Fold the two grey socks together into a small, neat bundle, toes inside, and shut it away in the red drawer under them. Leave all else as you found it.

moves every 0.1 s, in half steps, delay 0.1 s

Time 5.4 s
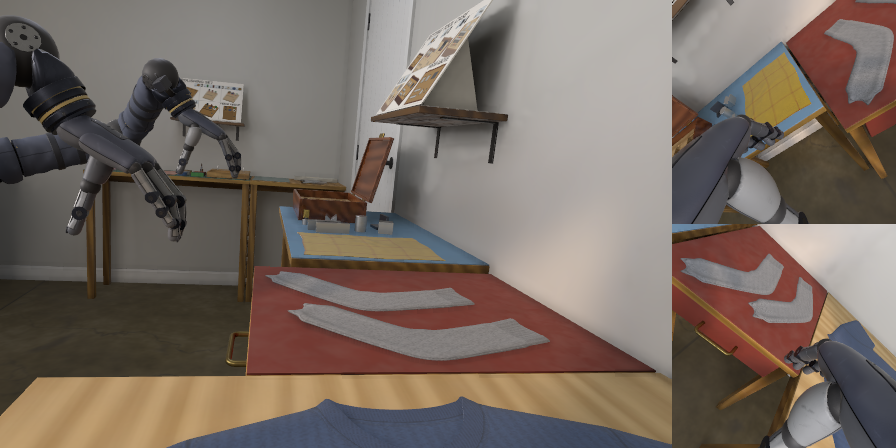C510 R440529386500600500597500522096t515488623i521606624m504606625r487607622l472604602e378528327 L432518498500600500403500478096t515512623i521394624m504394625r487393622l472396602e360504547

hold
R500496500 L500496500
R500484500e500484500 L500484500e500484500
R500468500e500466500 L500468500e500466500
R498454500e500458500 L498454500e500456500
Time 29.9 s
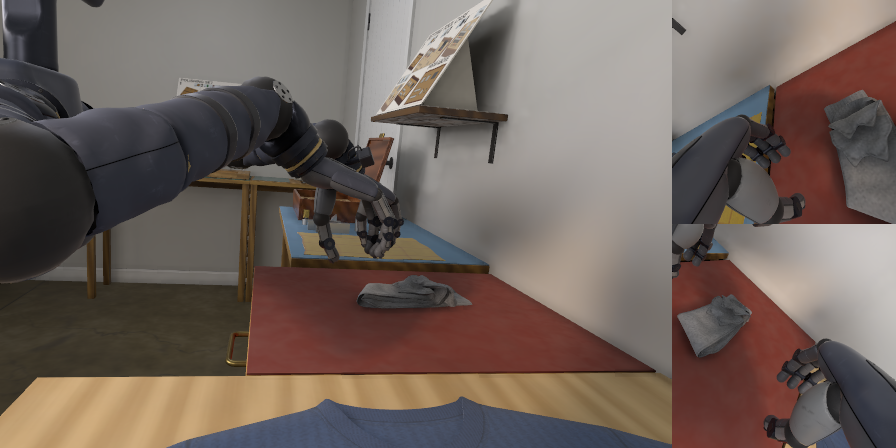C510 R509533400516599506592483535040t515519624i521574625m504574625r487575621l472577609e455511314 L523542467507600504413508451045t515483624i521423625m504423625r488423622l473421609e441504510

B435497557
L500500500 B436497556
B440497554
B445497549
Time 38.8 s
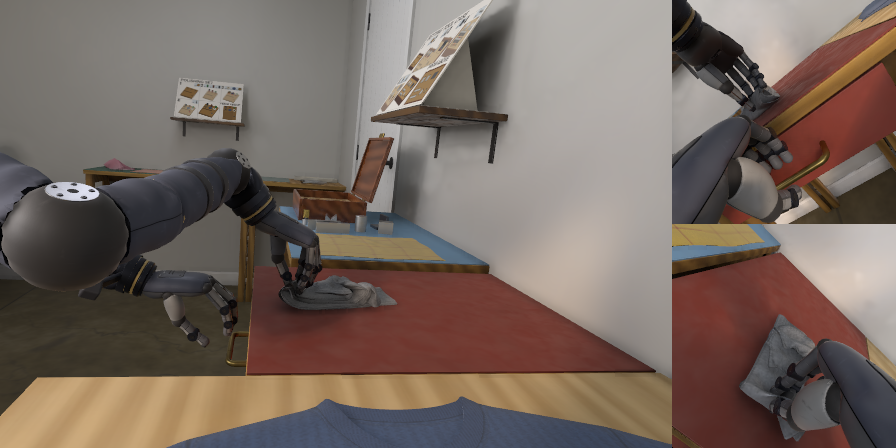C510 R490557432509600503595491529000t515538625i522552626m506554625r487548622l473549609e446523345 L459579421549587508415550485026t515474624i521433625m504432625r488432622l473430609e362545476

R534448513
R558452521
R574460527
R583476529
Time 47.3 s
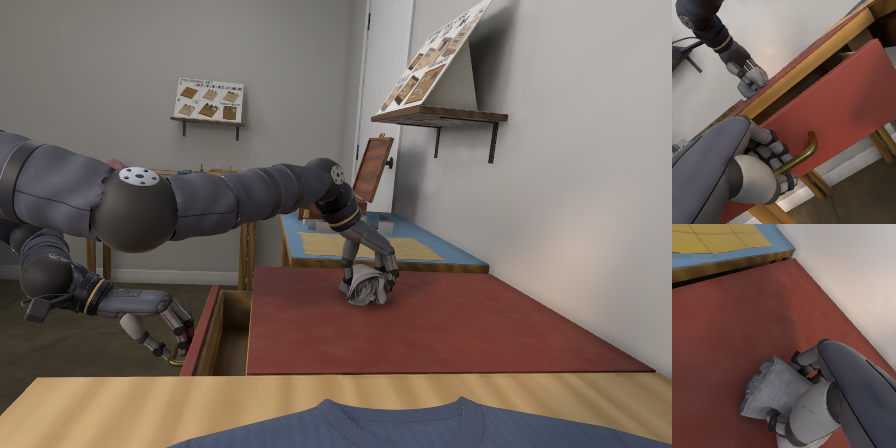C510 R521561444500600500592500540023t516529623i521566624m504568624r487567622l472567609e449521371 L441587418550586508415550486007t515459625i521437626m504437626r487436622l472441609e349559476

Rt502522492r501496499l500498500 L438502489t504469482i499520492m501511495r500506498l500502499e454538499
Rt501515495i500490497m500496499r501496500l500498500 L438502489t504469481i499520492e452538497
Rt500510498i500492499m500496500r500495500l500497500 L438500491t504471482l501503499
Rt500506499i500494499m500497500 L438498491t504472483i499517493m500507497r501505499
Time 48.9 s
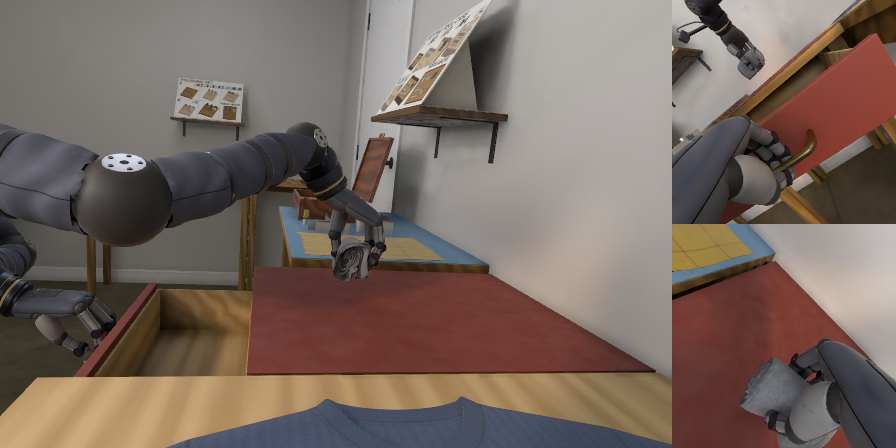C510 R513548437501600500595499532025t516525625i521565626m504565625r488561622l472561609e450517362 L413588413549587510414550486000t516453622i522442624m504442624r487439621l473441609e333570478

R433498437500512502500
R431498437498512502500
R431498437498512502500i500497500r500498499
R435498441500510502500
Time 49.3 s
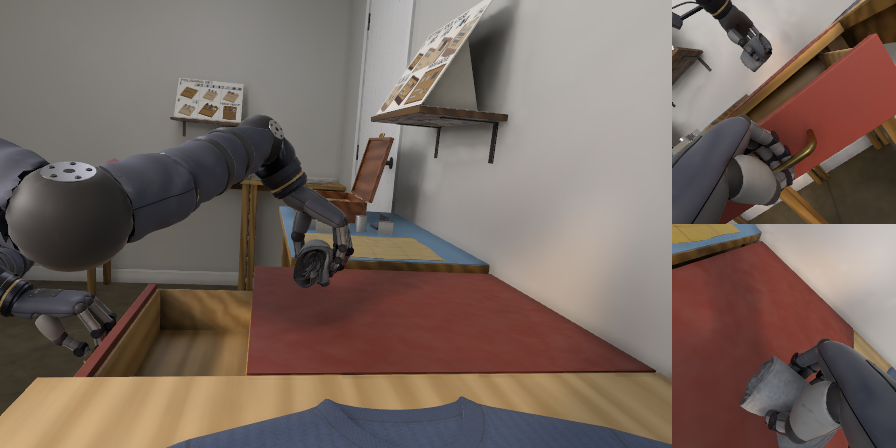C510 R498547423501600500597499523025t516525625i521565626m504565625r487560623l472561609e447519345 L413588413549587510414550486000t516453622i522442624m504442624r487439621l473441609e333570478

R441498447500508502500
R453498457500508502500l500499500 Lt503473484m500505498r501505498
R467498469m500498500
R482500486498502502500
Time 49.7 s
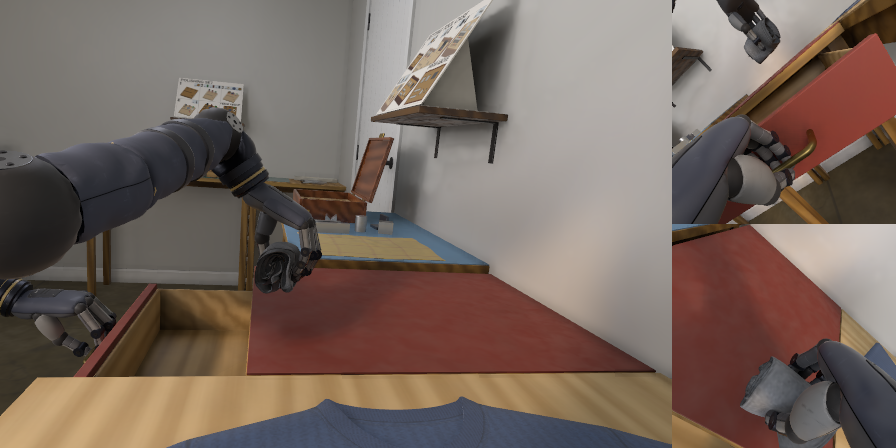C510 R486546412501600500599499517025t515525625i521565626m504565625r487560622l472560609e443516331 L413588413549587510414550486000t516453622i522442624m504442624r487439621l473441609e333570478

hold
Rr500497499
hold
Ri500497499
hold
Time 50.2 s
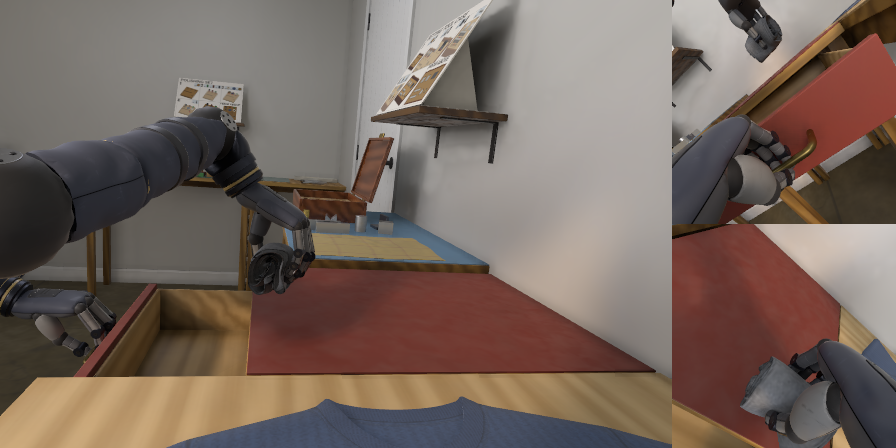C510 R485547411500600500599500516024t515525625i521565626m504564625r487559622l472560609e443516330 L413588413549587510414550486000t516453622i522442624m504442624r488439621l473441609e333570478

R494500500
R474500496
R450500491
R426500489
R408504484
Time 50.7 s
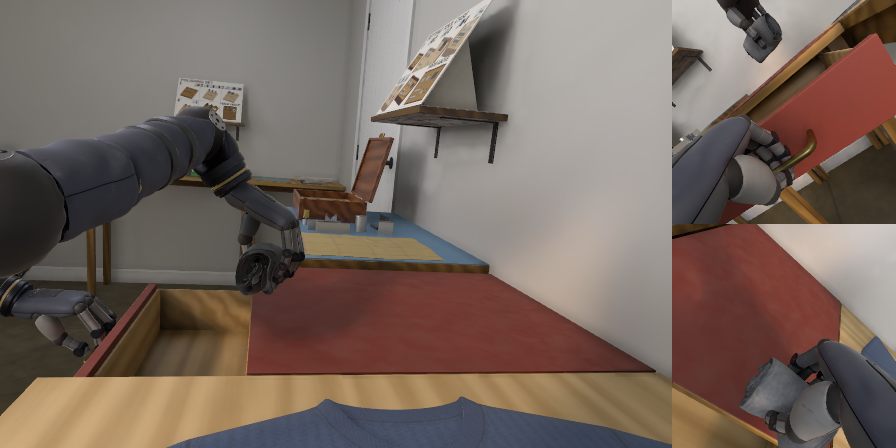C510 R480547410500600500599500517024t515525625i521564626m504564625r487559622l472560609e442516327 L413588413549587510414550486000t516453622i522442624m504442624r488439621l473441609e333570478

R404512484
R408522486
R428550489
R452576493
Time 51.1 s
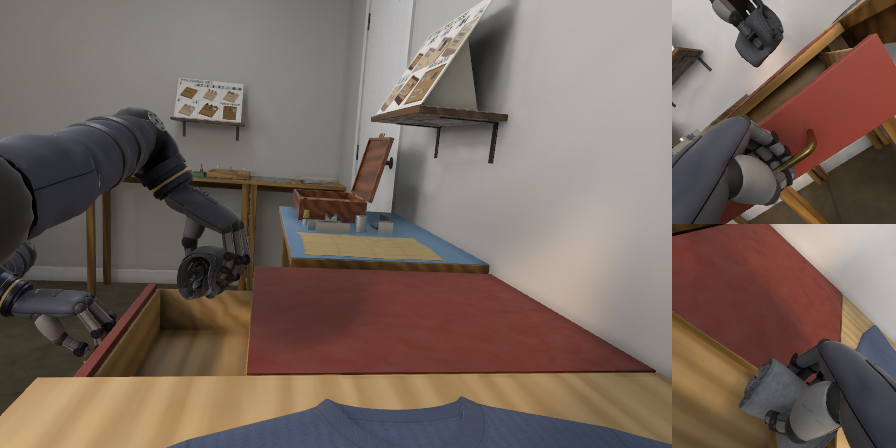C510 R460550407501600500599499516024t515525625i521564626m504564625r487559622l472560609e439515323 L413588413549587510414550486000t516453622i522442624m504442624r488439621l473441609e333570478

R476592496
R492598498 Lt503474485m500504498l501504499
R498596500
R498590502
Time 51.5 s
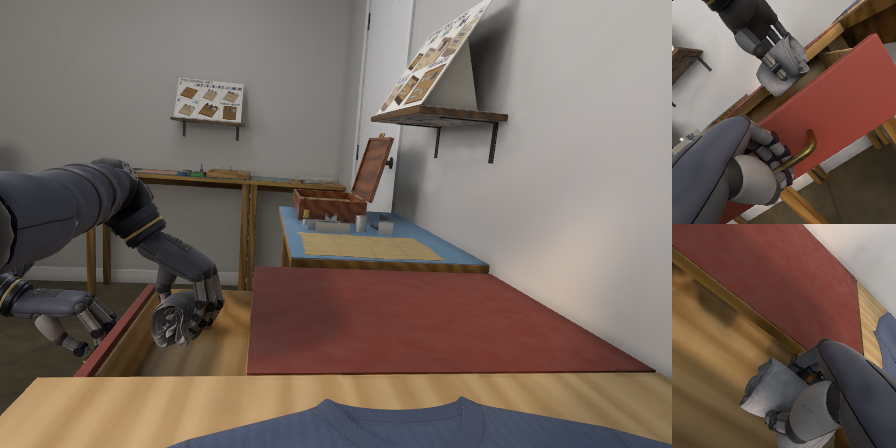C510 R453569405500600500599500516024t515525625i521564626m504564625r487559622l472560609e437520321 L413588413549587510414550486000t516453622i522442624m504442624r488439621l473441609e333570478

R498574500
R500560498
R500548500
R500538500
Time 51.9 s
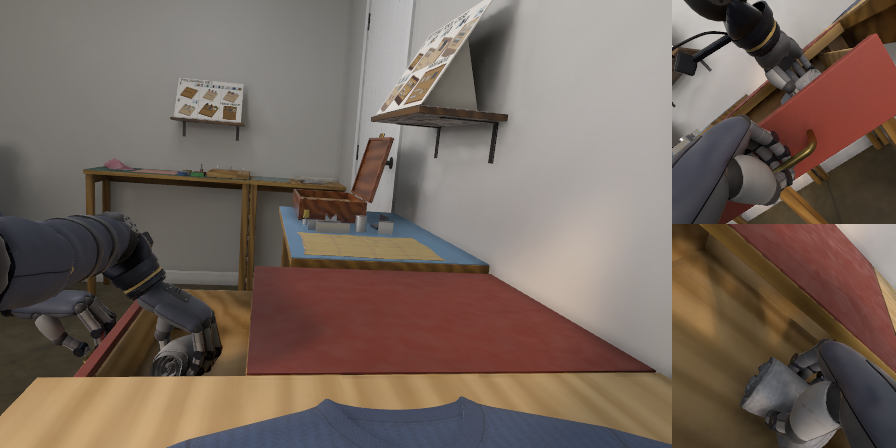C510 R453586406500600499599500517024t515525625i521564626m504564625r487559622l472560609e436526321 L413588413549587509414550486000t516453622i522442624m504442624r488439621l473441609e333570478

R498522500
hold
hold
hold
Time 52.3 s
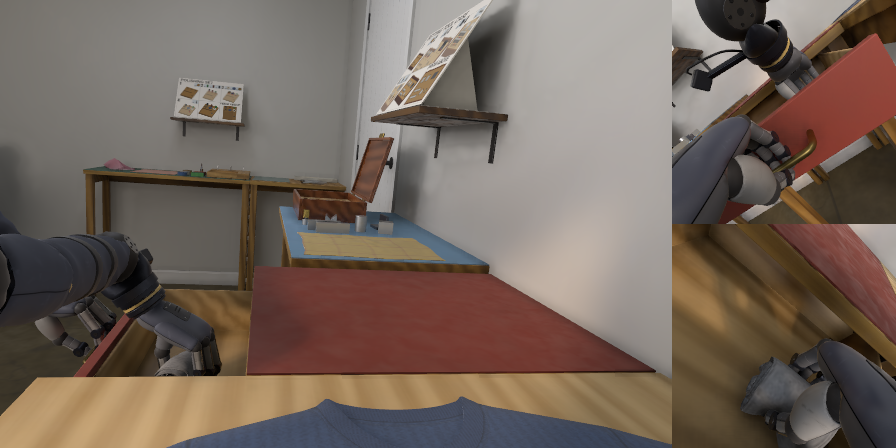C510 R453592406500600500599500516024t515525625i521564626m504564625r487559622l472560609e435528322 L413588413549587509414550486000t516453622i522442624m504442624r488439621l473441609e333570478

R500498500t500501500i500501501m500503501r500502501l500503501
Rt499486502i500517503m500519503r500520504l499516501
R500496500t500469499i500531501m500535501r500537502l497532498
Rt500466497i499533497m500537498r501539498l499534495
R500494500t500476496i500525496r501526496l501523494
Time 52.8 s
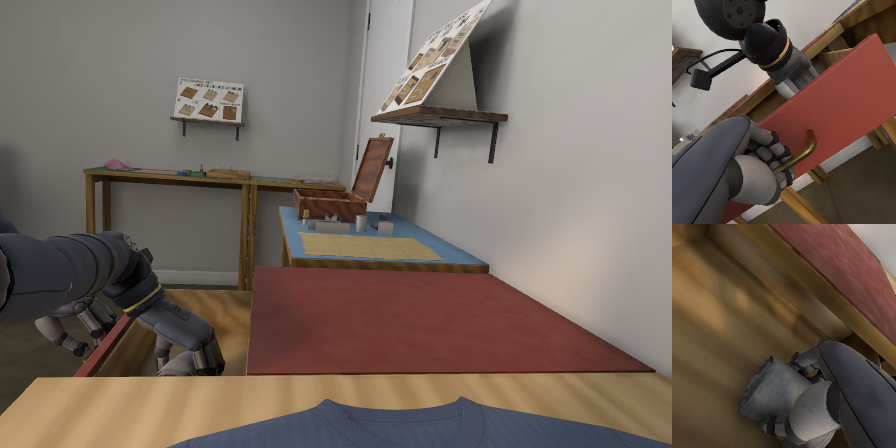C510 R453591406500600500599500516055t515511627i521581629m504582628r487579626l470576611e435528322 L413588413549587509414550486000t516453622i522442624m504442624r488439621l473441609e333570478

R498488500r501514497l503512495
R498472500t500497499i500505499l502507496
R500452500
R500432500
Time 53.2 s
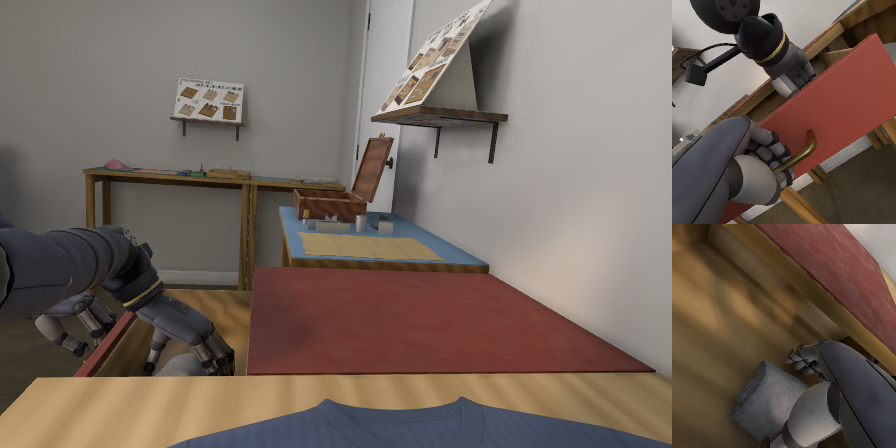C510 R453588406500600500599500516096t515488623i521606624m504606625r488606622l472601604e435526321 L413588413549587509414550486000t516453622i522442624m504442624r488439621l473441609e333570478

R500418502
R498412502 Lt502475486r501506498
R498408498500500500500
R500408492
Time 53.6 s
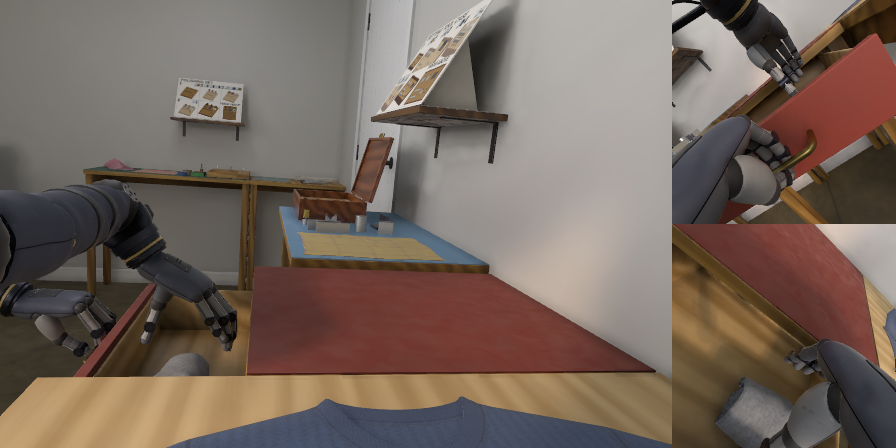C510 R453571406500600500599500516096t515488623i521606624m504606625r488607622l472603603e437521321 L413588413549587509414550486000t516453622i522442624m504442624r488439621l473441609e333570478

R502414484
R505430464
R507446450
R507462452
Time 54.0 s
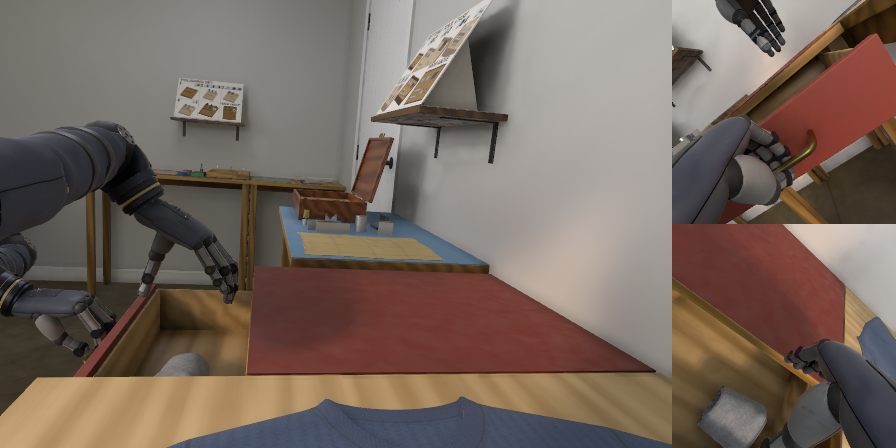C510 R454553401500600500599500516096t515488623i521606624m504606625r488607622l472603603e436513316 L413588413549587509414550486000t516454622i522442624m504442624r488440621l473441609e333570478

R505476464
R502486482 Lt503474486i498517493
hold
R500500500
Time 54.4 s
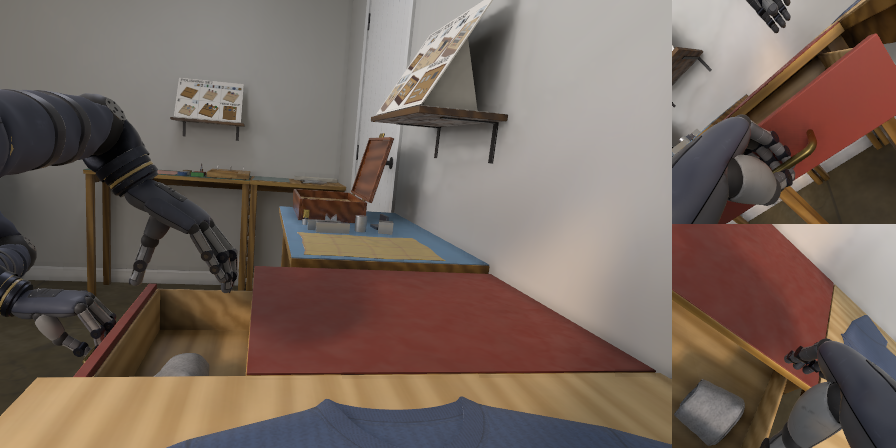C510 R455547393500600500599500516096t515488623i521606624m504606625r488607622l472603603e430505308 L413588413549587509414550486000t516454622i522442624m504442624r488440621l473441609e333570478

hold
hold
Le510490510
Le524480516
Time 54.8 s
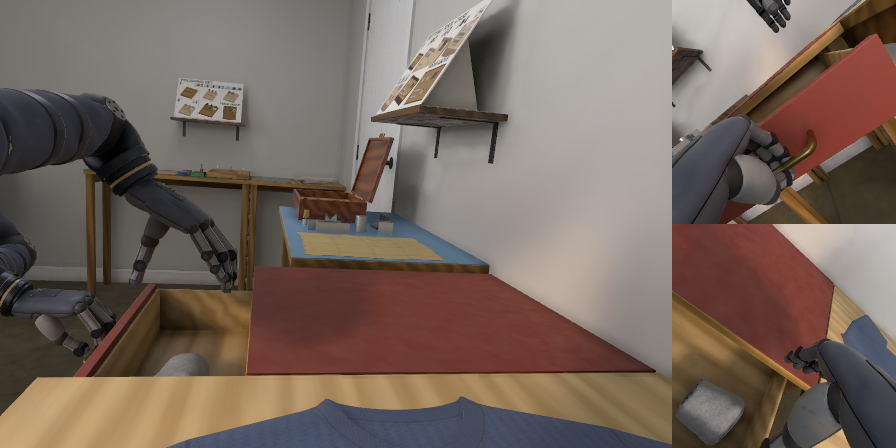C510 R455547393500600500599500516096t515488623i521606624m504606625r488607622l472603603e430505308 L413588413549587509414550486000t516454622i521443624m504443624r488440621l473441609e333570478

L500498500e530476519
L516496502e518484508
L538496507e512492498
L562496509t503472484i499514494m500502500
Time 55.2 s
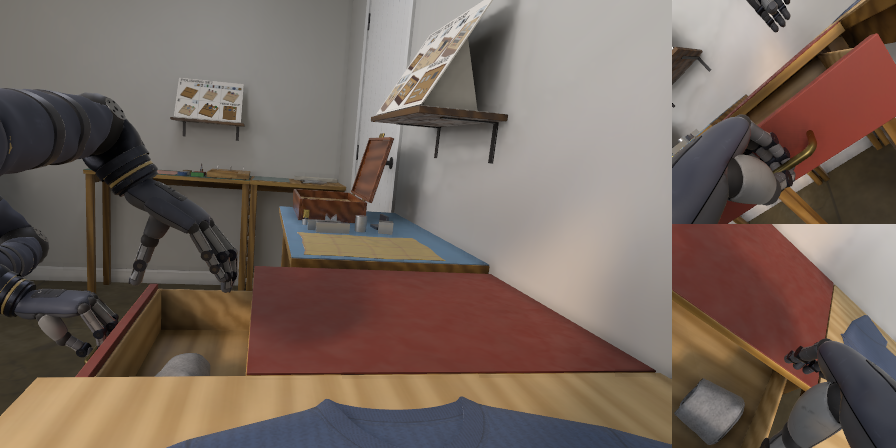C510 R455547393500600500599500516096t515488623i521606624m504606625r488607622l472603603e430505308 L415588414549587509414550486000t515455623i520445624m504444623r488441621l473442608e338566481

L578496511
L582494513e514498480
L580494513
L578494513l501504499
